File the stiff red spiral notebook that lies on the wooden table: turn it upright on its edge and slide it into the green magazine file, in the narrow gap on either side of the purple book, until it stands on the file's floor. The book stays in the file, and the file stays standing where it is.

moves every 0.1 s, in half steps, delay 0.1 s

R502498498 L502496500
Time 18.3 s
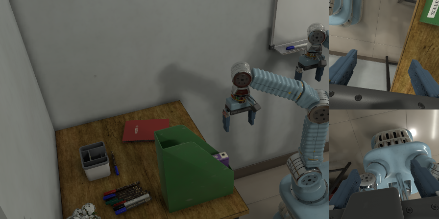C536 R639714583500600500595500530094e705695562 L551715514500600500405500470094e622692509

L482498509498500506500
L451498526495500516500
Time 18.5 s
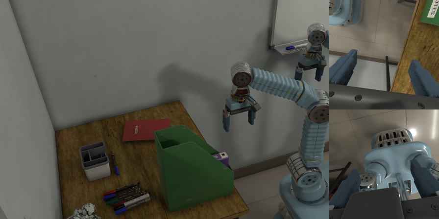C536 R639714582500600500595500530094e705695562 L551715515499600500405499470094e622692509

R502496500 L420502542491498524500
L402504553489498529500
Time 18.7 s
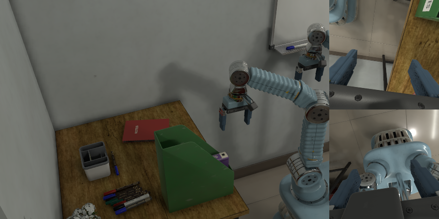C536 R639714582500600500595500530094e705695562 L544715518492600497405492470094e619692509

L395508557490498533500
L391510559490498535460
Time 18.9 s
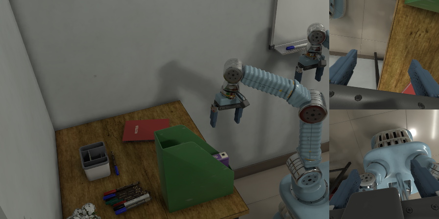C536 R639714583500600500595500530094e705695562 L534716524483598493407482469094e614693510

L393514559490498535460
L393516559490498535460
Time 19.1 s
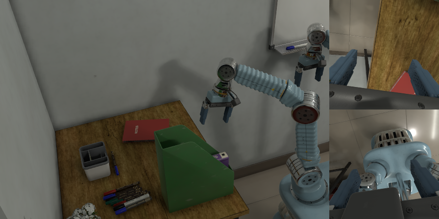C536 R639714583500600500595500530094e705695562 L524717529473596489409471470080e608693510

L395518557490498535466
L393520557490498535500
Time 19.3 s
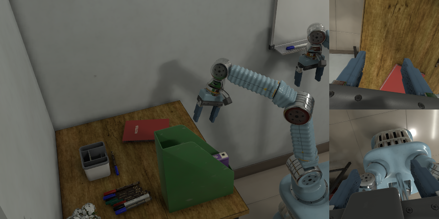C536 R639714583500600500595500530094e705695562 L514719535463592486413461470052e602695511

L395524557490498535500
L395528559490500535500
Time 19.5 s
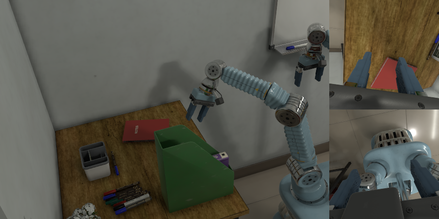C536 R639714583500600500595500530094e705695562 L504722540454587482418451471046e595697511

L397530557490500535500
L399532555490498535500
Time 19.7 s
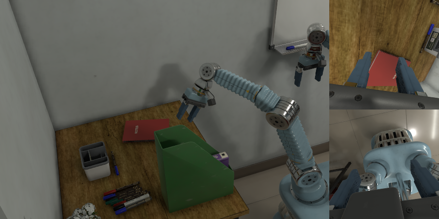C536 R639714583500600500595500530094e705695562 L494725545446581479423442473046e587700511

L401534555488498535500e407552513
L401538555488498535500
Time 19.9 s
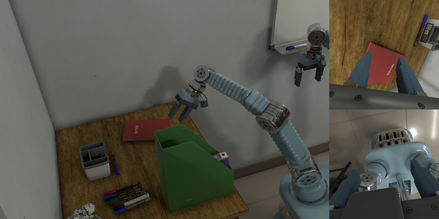C536 R639714583500600500595500530094e705695562 L485729550438574476430433474046e578705512

L406542553490500535500
L414544550490500533500
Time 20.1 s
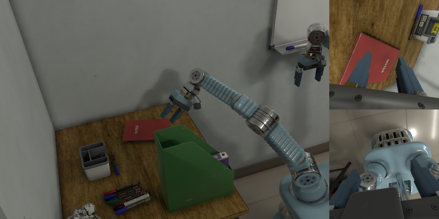C536 R639714583500600500595500530094e705695562 L476733555431567473437426477046e570710514

L430542541491500526500
L448538533495500518500
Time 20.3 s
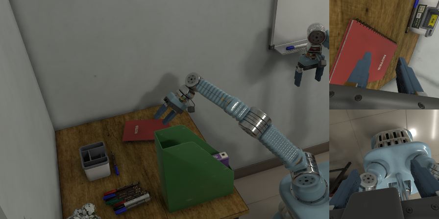C536 R639714583500600500595500530094e705695562 L468737559425560471444420479046e565714518

L469524518
L486510507498500506500
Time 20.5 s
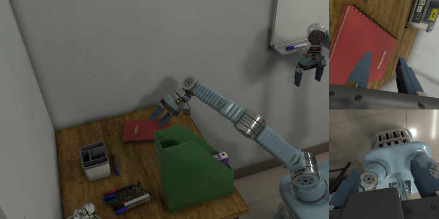C536 R639714583500600500595500530094e705695562 L465741562423557470447418479046e563717520

hold
L502496500
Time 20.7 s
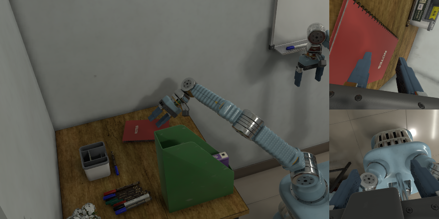C536 R639714583500600500595500530094e705695562 L464741562423556470448417480046e562717520

hold
L502498500
L502510498
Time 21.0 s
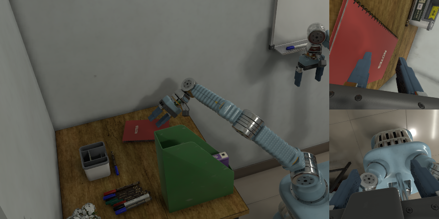C536 R639714583500600500595500530094e705695562 L464741562422555470448417480046e562717520

L502520498
L502524498
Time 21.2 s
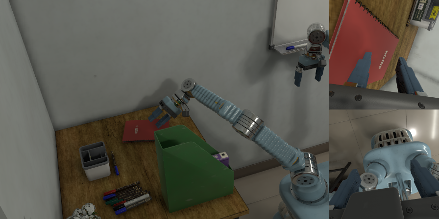C536 R639714583500600500595500530094e705695562 L464743562422555470448417480046e562717520

L508518498
L526510497
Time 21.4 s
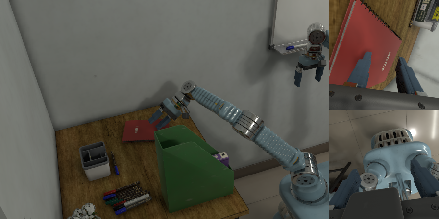C536 R639714583500600499595500530094e705695562 L464745562422555470449417480045e562717519

L548506494
L572506492e541464474
